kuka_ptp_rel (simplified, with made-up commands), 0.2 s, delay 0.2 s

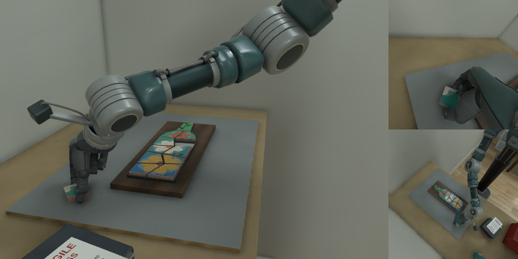R joints 41 -2 -61 51 -5 -71 108, 635 39 24, 18 17 -97, 68 -73 0, 29, tips 14 15 125, 15 75 126, 6 43 74, -10 40 66, -21 39 59. Torso joints 800. Base. Camera 276 502 354, 24 -90 -36, -97 -26 0

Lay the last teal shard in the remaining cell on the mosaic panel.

PTP_REL {A1 0.15, A2 3.51, A3 -1.78, A4 6.21, A5 2.46, A6 -2.10, A7 -1.01}
GRIP(11.4)
SET_thumb({thumb_x 0.5, thumb_y 10.3, thumb_z -1.6})
SET_index({index_x 1.1, index_y -8.5, index_z -2.0})
SET_middle({middle_x 0.0, middle_y -0.1, middle_z -1.6})
SET_ring({ring_x 0.0, ring_y 0.0, ring_z -1.6})
SET_little({little_x -0.2, little_y 0.0, little_z -1.0})
